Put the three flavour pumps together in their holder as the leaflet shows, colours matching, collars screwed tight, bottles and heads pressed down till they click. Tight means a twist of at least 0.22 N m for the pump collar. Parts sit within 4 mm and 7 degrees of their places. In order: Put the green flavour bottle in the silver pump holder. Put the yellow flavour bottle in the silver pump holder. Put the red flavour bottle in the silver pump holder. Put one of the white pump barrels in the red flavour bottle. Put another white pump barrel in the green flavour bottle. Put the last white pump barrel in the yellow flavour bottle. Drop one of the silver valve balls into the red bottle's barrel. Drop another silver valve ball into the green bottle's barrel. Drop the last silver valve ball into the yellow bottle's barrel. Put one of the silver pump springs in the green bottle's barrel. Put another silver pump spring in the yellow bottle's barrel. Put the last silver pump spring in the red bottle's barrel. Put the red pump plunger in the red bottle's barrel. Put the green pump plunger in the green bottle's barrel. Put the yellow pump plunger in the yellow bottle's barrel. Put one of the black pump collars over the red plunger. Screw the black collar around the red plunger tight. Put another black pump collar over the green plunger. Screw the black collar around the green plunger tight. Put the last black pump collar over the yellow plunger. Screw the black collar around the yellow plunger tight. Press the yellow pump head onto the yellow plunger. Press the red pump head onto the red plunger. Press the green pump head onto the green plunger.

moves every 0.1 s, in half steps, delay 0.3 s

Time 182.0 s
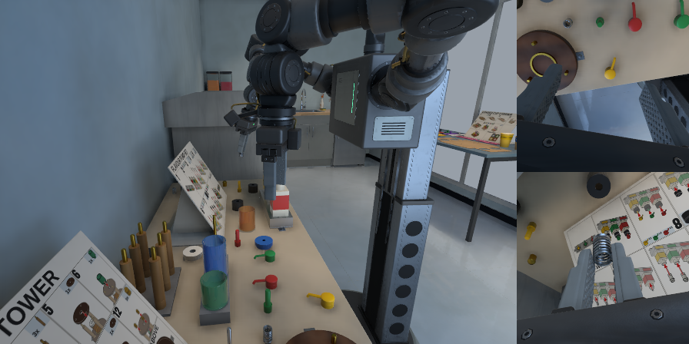C517 R488562515475596508468500405018e500463559 L509550380500600500529500596078e560471350

R592514490500510498500
R564508493
R535506497
hold
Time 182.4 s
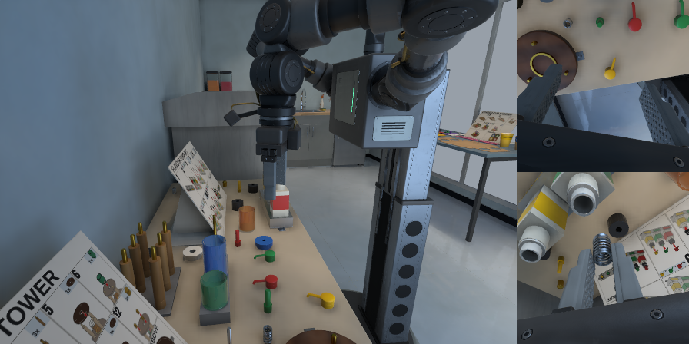C517 R513565511476596510461500408018e505460542 L509550380500600500529500596078e560471350

hold
hold
hold
R494504501500502500500
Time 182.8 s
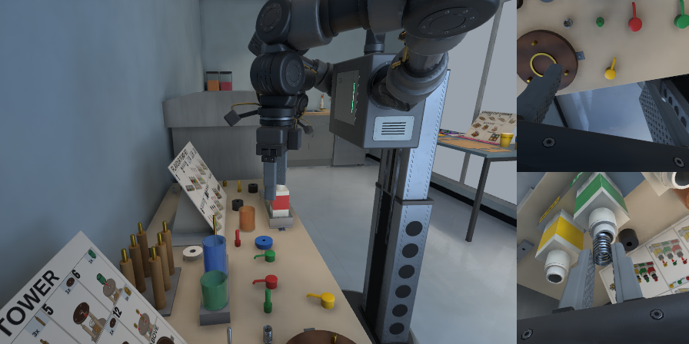C517 R519566511476597511459500409018e505460539 L509550380500600500529500596078e560471350

R485510506
R481516509
R479518509
R487516504
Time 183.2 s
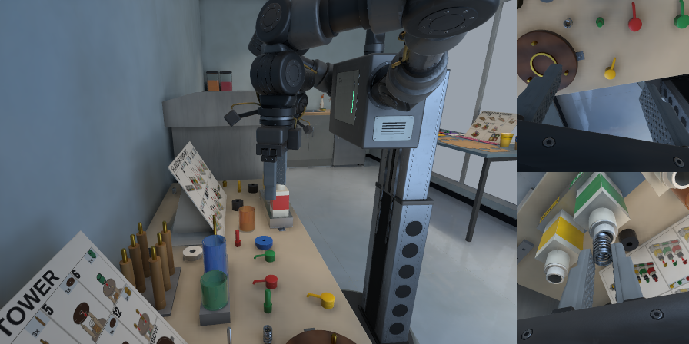C517 R518567511477597511459500409018e505461540 L509550380500600500529500596078e560471350

R496514501
hold
hold
R500500500
